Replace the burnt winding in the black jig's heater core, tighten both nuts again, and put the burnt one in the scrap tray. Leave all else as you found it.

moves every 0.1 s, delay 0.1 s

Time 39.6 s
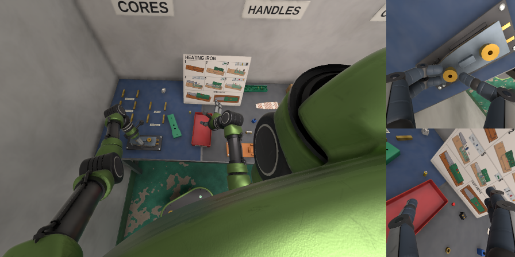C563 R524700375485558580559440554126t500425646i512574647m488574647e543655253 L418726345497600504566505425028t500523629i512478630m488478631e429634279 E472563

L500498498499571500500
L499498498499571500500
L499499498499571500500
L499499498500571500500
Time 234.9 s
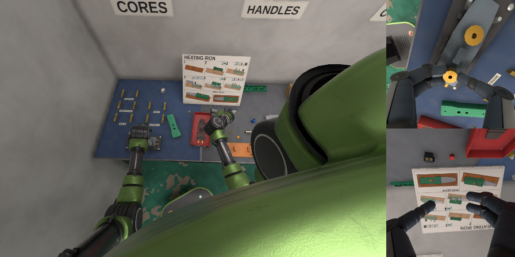C563 R542701384500557582400503498054t500464633i512535634m488535634e547655255 L435726344501600498468502595016t500518629i512485630m488484630e444654244 E472563

hold
Lt500496498i500502499m500504498
L500499499501499500500t500499500i500501500m500501500
L500499500501496500500t500501500i500499500m500499500
L500499500501491500500t500502500i500497500m500497500
L500499500501477500500t500504500i500496500m500496500
L499499499500462500500t500504500i500495500m500496500
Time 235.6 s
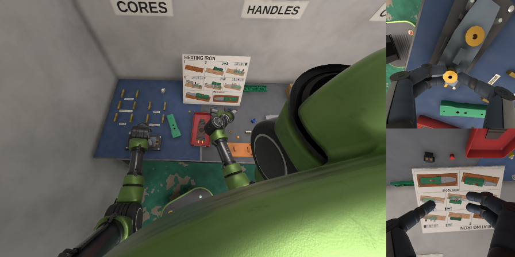C563 R542701384500557582400503498054t500464633i512535634m488535634e547655256 L435726345501600498465502594019t500520630i512484630m488483630e444654244 E472563

L499499500500448500500i500495500m500496500
L499498500500440501500t500501500
L499498500500436501500
L499498500501434501500
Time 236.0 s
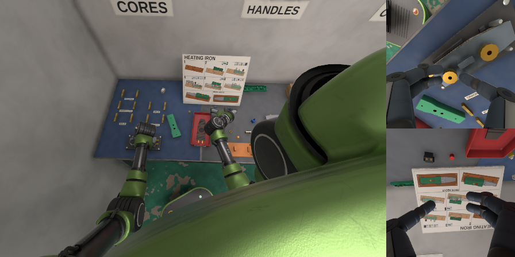C563 R542701384500557582400503498054t500464633i512535634m488535634e547655256 L435726344502600498423503563027t500523630i512479630m488479630e446652250 E472563

L500499500500434501500
L500499499500434501500
L500498499500434501500
L499498498500434500500
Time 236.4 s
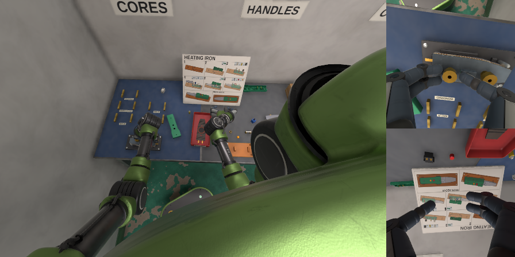C563 R542701384500557582400503498054t500464633i512535634m488535634e547655255 L435726345502600500400502492028t500523630i512478630m488478630e447647263 E472563

L499498498499434500500
L500499498499434500500
L500498498499434500500
L500498498499434500500
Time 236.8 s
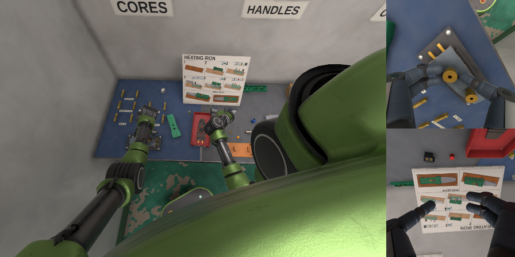C563 R542701384500557582400503498054t500464633i512535634m488535634e547655255 L435726344501600502435502424028t500523630i512478630m488478630e445638276 E472563

L500498498500434500500
L500499498500434500500
L500499498500434499500
L500499498500434499500
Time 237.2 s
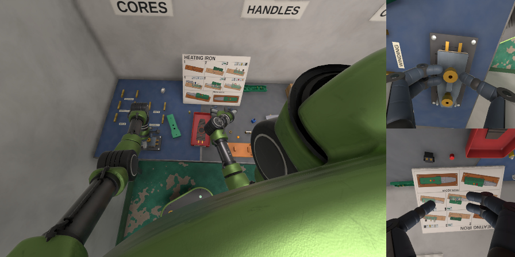C563 R542701384500557582400503498054t500464633i512535634m488535634e547655255 L435726344499600502507502400028t500523630i512478630m488478630e440632282 E472563

L500499499500435499500
L500499499500435499500
L500499499500434499500
L501499498500434499500
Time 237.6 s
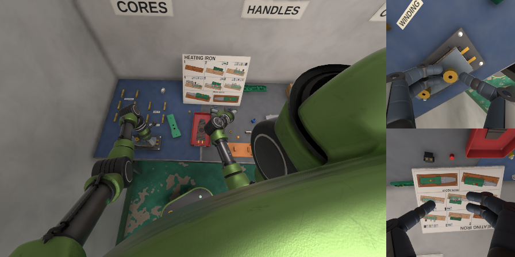C563 R542701384500557582400503498054t500464633i512535634m488535634e547655255 L435726345498600502574502433028t500523630i512478630m488478630e436637276 E472563

L501499499500434499500
L501499499500434499500
L500499499500434499500
L500499499500434500500
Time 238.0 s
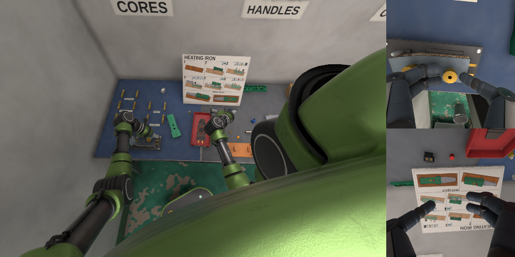C563 R542701384500557582400503498054t500464633i512535634m488535634e547655255 L435726345498600500600502504028t500523630i512478630m488478630e436646263 E472563

L500499499501434500500
L500500499501435500500
L500500499501436500500
L500499499501440500500
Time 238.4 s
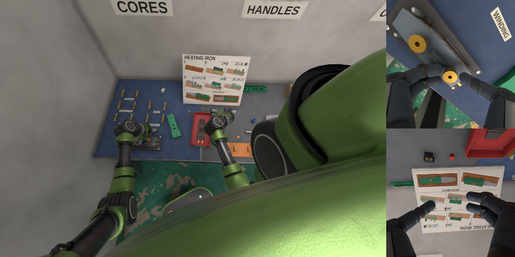C563 R542701384500557582400503498054t500464633i512535634m488535634e547655255 L435726345499600498568503573028t500523630i512478630m488478630e440652250 E472563

L501499500502455500500
L501499500502475500500
hold
hold
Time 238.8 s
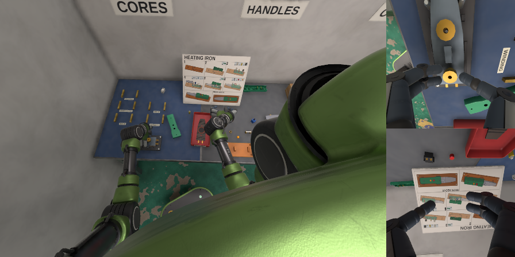C563 R542701384500557582400503498054t500464633i512535634m488535634e547655256 L435726345500600499518501598028t500523630i512478630m488478630e442654244 E472563

hold
hold
Lt500495500i500505500m500505500
L501499498500501500500
Lt500495500m500505500
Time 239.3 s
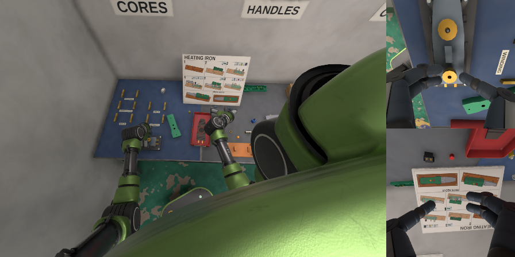C563 R542701384500557582400503498054t500464633i512535634m488535634e547655256 L435726345500600499517501599027t500522630i512479630m488479630e442654244 E472563

L500499498500502500500t500495500i500505500m500505500
L500500498500504500500t500499500i500505500m500505500
L499500498500509500500i500505500m500505500
L500500498500523500500t500497499i500500499m500501500
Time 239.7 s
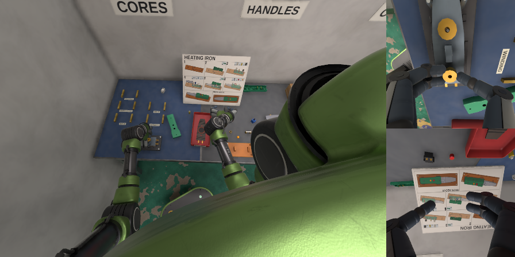C563 R542701384500557582400503498054t500464633i512535634m488535634e547655256 L435726345500600499519501598017t500518630i512484631m488484631e442654244 E472563

L500500498499538500500t500494497i500501499m500501499
L500500499499553500500t500491495i500503498m500503498
L500500499500563500500t500490495
L500499499501569499500t500491496i500504498m500504498
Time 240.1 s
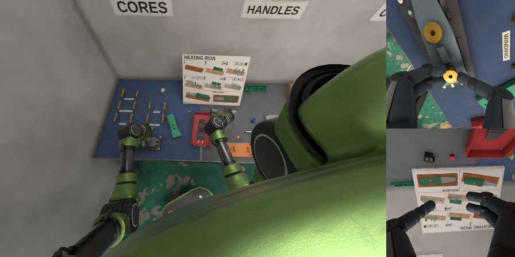C563 R542701384500557582400503498054t500464633i512535634m488535634e547655256 L435726344498600498553503585016t500518630i512485630m488485631e441653247 E472563

L500499499501571498500t500492496
L500499499500571498500
L499499499500571499500
L499499499499571499500
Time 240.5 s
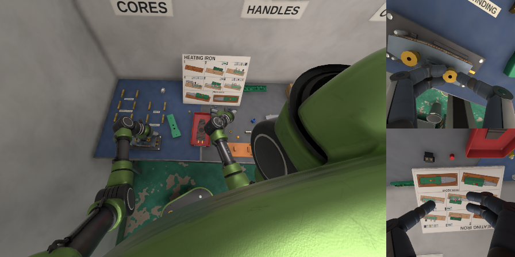C563 R542701384500557582400503498054t500464633i512535634m488535634e547655256 L435726345498600500598502520015t500517629i512485630m488485630e437648259 E472563

L499499499499572499500
L499499499499572499500
L500499499499571500500
L500499499499571500500
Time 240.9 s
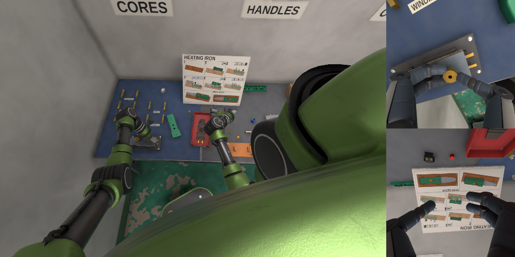C563 R542701384500557582400503498054t500464633i512535634m488535634e547655256 L435726345498600502581502441015t500517629i512485630m488485630e435639275 E472563

L500499499499571500500
L500499499499572500500
L500499499499572501500
L500499499499572501500
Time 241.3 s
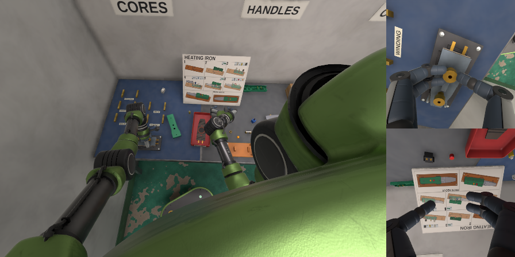C563 R542701384500557582400503498054t500464633i512535634m488535634e547655255 L435726345501600503511502401015t500517629i512485630m488485630e440632283 E472563

L500499499500572501500
L500499499500572501500
L500499499500571501500
L500499499500571502500
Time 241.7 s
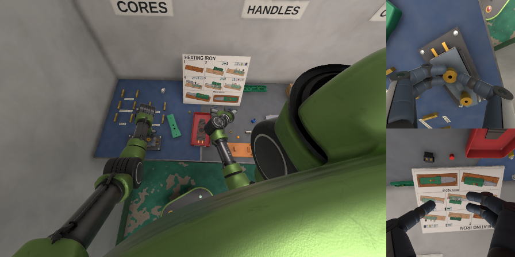C563 R542701384500557582400503498054t500464633i512535634m488535634e547655255 L435726345503600502434503425015t500517629i512485630m488485630e445638276 E472563

L500499499501572502500
L500499499501572502500
L500499499501572501500
L500499498501572501500
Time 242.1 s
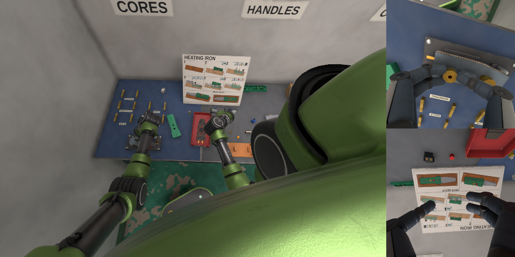C563 R542701384500557582400503498054t500464633i512535634m488535634e547655255 L435726344503600499400503498015t500517629i512485630m488485630e447647262 E472563

L500499498501571501500
L501499498502569501500
L501500498502565501500
L500499499503549501500
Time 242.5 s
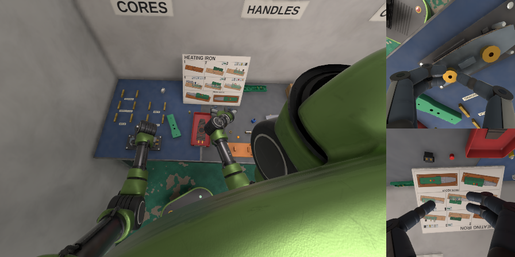C563 R542701384500557582400503498054t500464633i512535634m488535634e547655255 L435726344502600497431504572015t500517629i512485630m488485630e446652248 E472563

L500499499503528500500
L500499499502511500500
hold
hold
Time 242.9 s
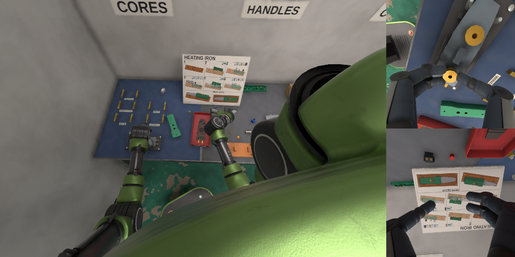C563 R542701384500557582400503498054t500464633i512535634m488535634e547655255 L435726345501600498468502595015t500517629i512485630m488485631e444654244 E472563

Lt500493497m500505497
Lt500495498i500503499m500503498
Lt500499500i500501500m500501500
L500499499500499500500t500501500i500499500m500499500
L500499499500496500500t500502500i500497500m500497500
L500499499500488500500t500503499i500496500m500496500
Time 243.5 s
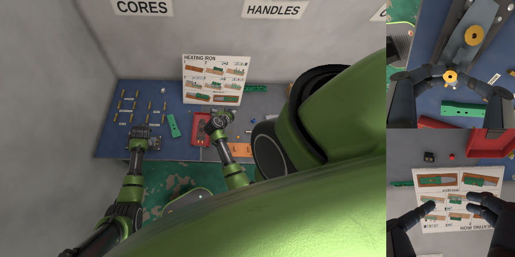C563 R542701384500557582400503498054t500464633i512535634m488535634e547655255 L435726345501600498467502595017t500519630i512484630m488484631e444654244 E472563

L500499499500474500500t500505499i500495500m500494500
L499499499500459500500i500496500
L499499500500445500500t500502500i500497500
L499498500500435501500
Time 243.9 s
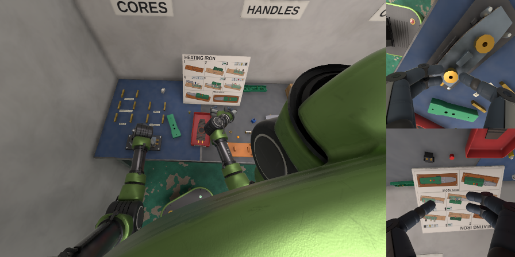C563 R542701384500557582400503498054t500464633i512535634m488535634e547655256 L435726344502600498439503579027t500523629i512479630m488479631e445653246 E472563

L499498500500430501500
L499498500500429502500
L499499500500429501500
L500499499500429501500
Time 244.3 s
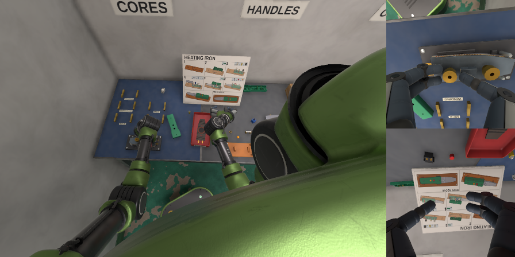C563 R542701384500557582400503498054t500464633i512535634m488535634e547655256 L435726344502600500401502511028t500523629i512478630m488478631e447649257 E472563

L500498498500429501500
L500498498499429501500
L500498498499429500500
L500498498499429500500
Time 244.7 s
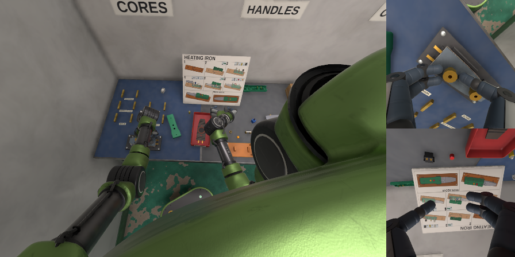C563 R542701384500557582400503498054t500464633i512535634m488535634e547655255 L435726344501600502425502434028t500523629i512478630m488478631e447641272 E472563

L500498498499429500500
L500498498499429500500
L500499498500429500500
L499499498500429500500
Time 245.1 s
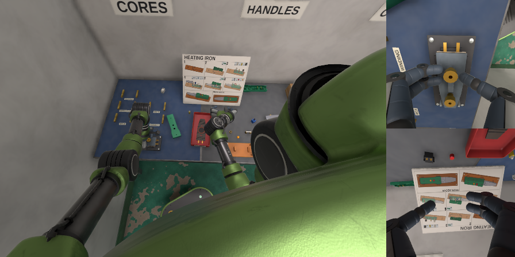C563 R542701384500557582400503498054t500464633i512535634m488535634e547655255 L435726344500600502499502400028t500523629i512478630m488478631e442632283 E472563

L500499498500429499500
L500499498500429499500
L501499498500429499500
L501499499500429499500
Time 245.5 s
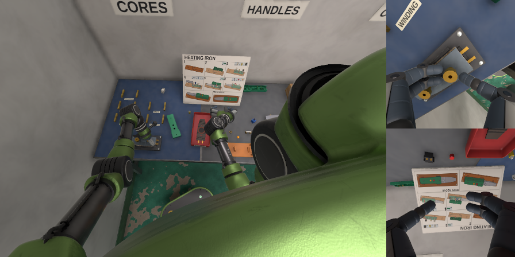C563 R542701384500557582400503498054t500464633i512535634m488535634e547655255 L435726344498600501573502432028t500523629i512478630m488478631e437636278 E472563

L501499499500429499500
L500499499500429499500
L500499499501429500500
L500499499501429500500
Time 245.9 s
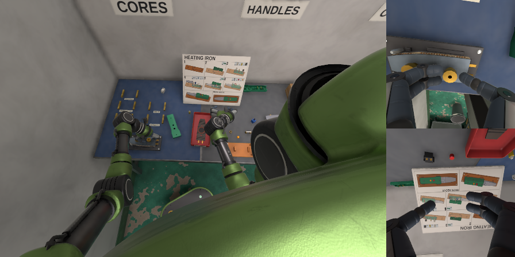C563 R542701384500557582400503498054t500464633i512535634m488535634e547655255 L435726345498600499600502509028t500523629i512478630m488478631e436645264 E472563

L500499499501429500500
L500499499501430500500
L500499499501433500500
L501500499501438500500
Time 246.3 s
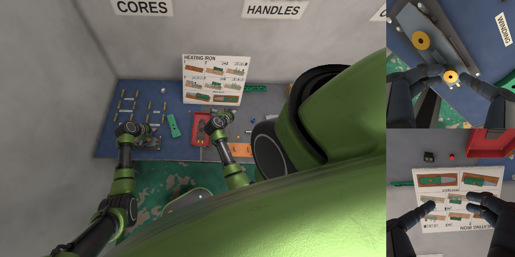C563 R542701384500557582400503498054t500464633i512535634m488535634e547655256 L435726345499600497561503579028t500523629i512478630m488478631e440652250 E472563

L501499500502456500500
L501499500502476500500
hold
hold
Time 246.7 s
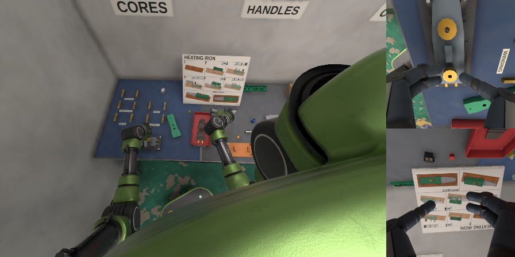C563 R542701384500557582400503498054t500464633i512535634m488535634e547655256 L435726345500600499517501599028t500523629i512478630m488478631e442654244 E472563

L500500499
hold
Lt500495500i500505500m500505500
L500500499
L500500499500501500500t500495500i500505500m500505500
Lt500495500i500505500m500505500
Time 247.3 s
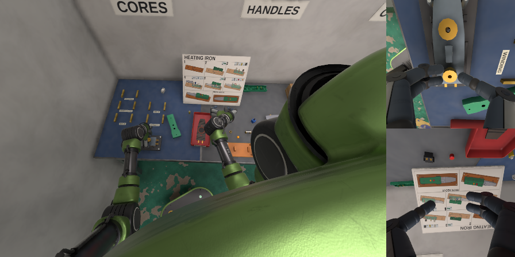C563 R542701384500557582400503498054t500464633i512535634m488535634e547655256 L435726345500600499517501599022t500520629i512481631m488481631e442654244 E472563

L500500498500503500500t500501500i500505500m500505500
L500500498500505500500t500499500i500501500m500501500
L500500497500514500500t500497498i500502499m500501499
L500500498500529500500t500493497i500503498m500502498
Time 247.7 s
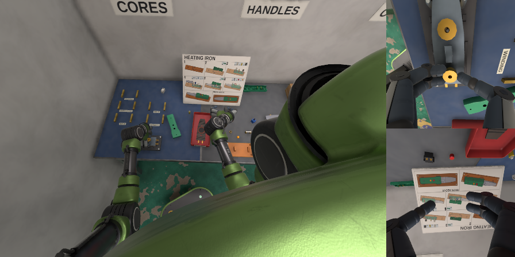C563 R542701384500557582400503498054t500464633i512535634m488535634e547655256 L435726345500600499519501598018t500519630i512484631m488485631e442654244 E472563

L500500498499544500500t500491495i500504497m500504497
L500499499500558500500t500492496m500503498
L500499499500566500500t500492496i500504498m500504499
L500499499500570499500
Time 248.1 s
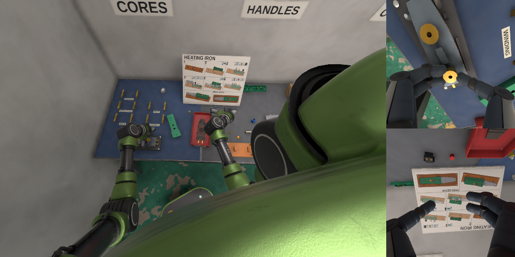C563 R542701384500557582400503498054t500464633i512535634m488535634e547655255 L435727344498600498559503581016t500518629i512485630m488485630e440652248 E472563

L500499499500571498500
L500499499500572498500
L500499499500572498500
L500499499500572499500
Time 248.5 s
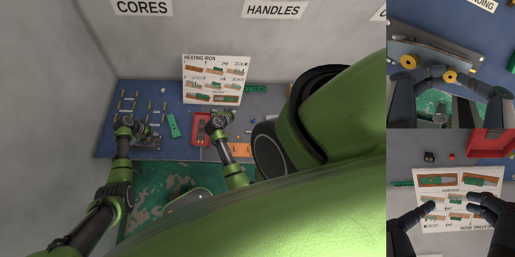C563 R542701384500557582400503498054t500464633i512535634m488535634e547655256 L435727345497600500599503512016t500518629i512485630m488485630e436647261 E472563

L499499499499571499500
L499499499499571499500
L499499499499571500500
L499499499499572500500
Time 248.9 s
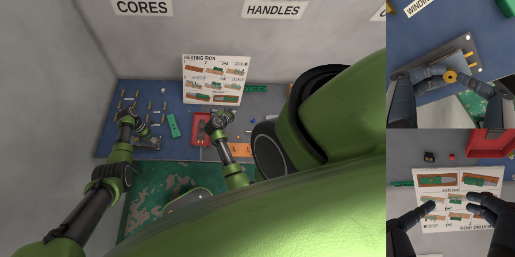C563 R542701384500557582400503498054t500464633i512535634m488535634e547655256 L435727345498600502576502435016t500518629i512485630m488485630e436637276 E472563

L500499498499572500500
L500498498499572500500
L500499498499572501500
L500499499499572501500
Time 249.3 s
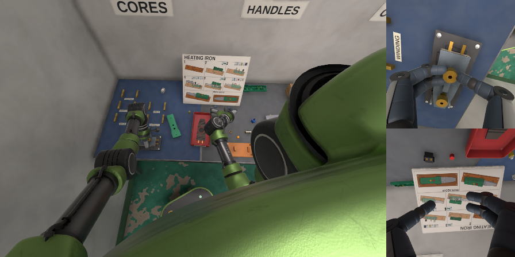C563 R542701384500557582400503498054t500464633i512535634m488535634e547655255 L435727345501600503503503400016t500518629i512485630m488485630e440632283 E472563

L500499499499572501500
L500499499500571501500
L500499499500571501500
L500499499500572501500
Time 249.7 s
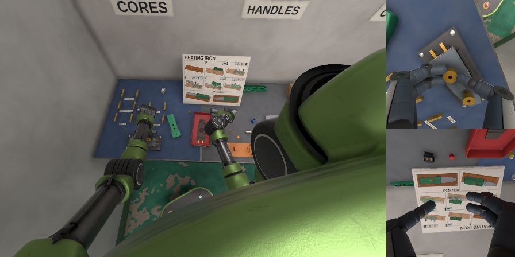C563 R542701384500557582400503498054t500464633i512535634m488535634e547655255 L435727345503600501428503431016t500518629i512485630m488485630e446638276 E472563

L500499499500572502500
L500499499501572502500
L500499499501572501500
L500499499501572501500
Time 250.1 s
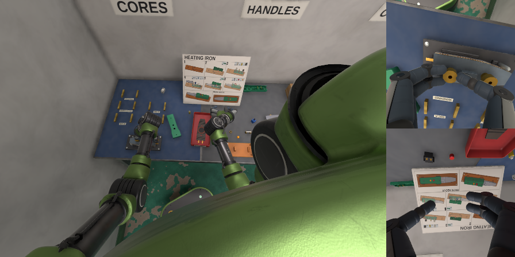C563 R542701384500557582400503498054t500464633i512535634m488535634e547655255 L435727344503600499400503506016t500518629i512485630m488485630e447648260 E472563

L500499498501571501500
L501499498502568501500
L501499498502560500500
L500499499503540500500
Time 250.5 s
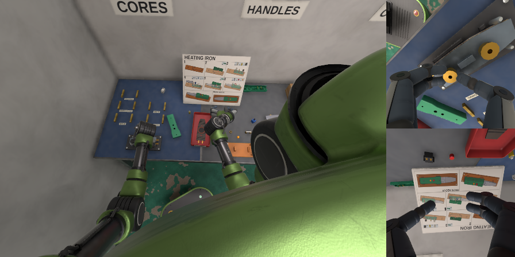C563 R542701384500557582400503498054t500464633i512535634m488535634e547655255 L435727344502600497437504578016t500518629i512485630m488485631e446653248 E472563

L500499499502521500500
hold
hold
hold
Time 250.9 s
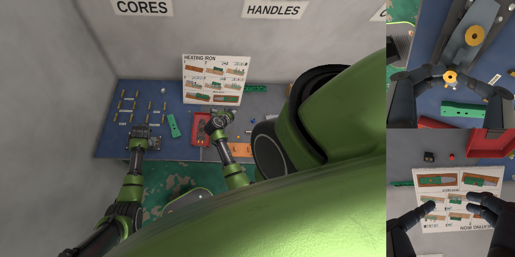C563 R542700384500557582400503498054t500464633i512535634m488535634e547655255 L435727345501600498468502595016t500518629i512485630m488485631e444654244 E472563

Lt500493497m500504497
Lt500497499i500502499m500502499
L500498499501499500500t500501500i500499500m500500501
L500498499501496500500t500502500i500498500m500498500
L500498499501491500500t500503500i500497500m500497500
L500499499500477501500t500503500i500496500m500495500
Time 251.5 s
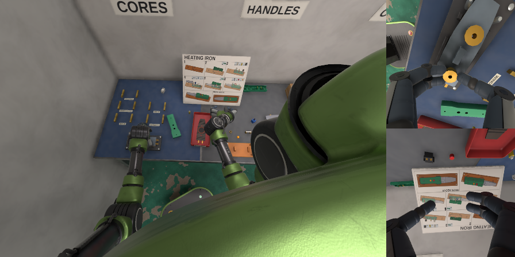C563 R542701384500557582400503498054t500464633i512535634m488535634e547655255 L435727345501600498467502594018t500519629i512484630m488484631e444654244 E472563

L500499499500462501500t500503500i500496500m500496500
L500499500500448500500
L499498500500439500500
L499498500500435501500i500498500m500498500
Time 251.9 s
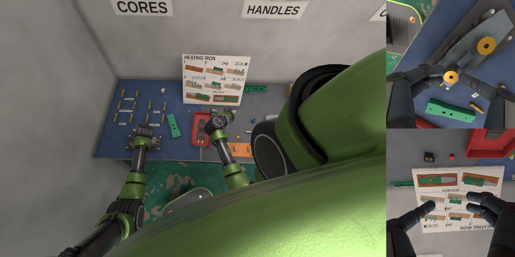C563 R542701384500557582400503498054t500464633i512535634m488535634e547655256 L435727344501600498435502576026t500523629i512480630m488480631e445653247 E472563

L499498500500433501500
L499499500500433501500
L499499499500432501500
L499499498500433501500
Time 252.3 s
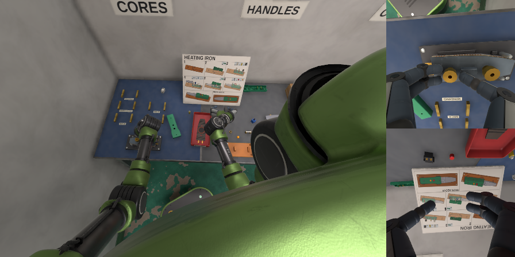C563 R542701384500557582400503498054t500464633i512535634m488535634e547655256 L435726344502600500400502510028t500523629i512478630m488478631e447648259 E472563

L500498498499433501500
L500498498499433500500
L500498498499433500500
L500498498500433500500
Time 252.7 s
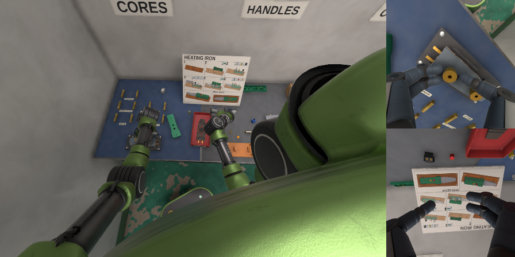C563 R542701384500557582400503498054t500464633i512535634m488535634e547655255 L435726344501600501423502436028t500523629i512478630m488478631e446640274 E472563

L500498498500433500500
L500498498500433500500
L500499498499433500500
L500499498499433500500
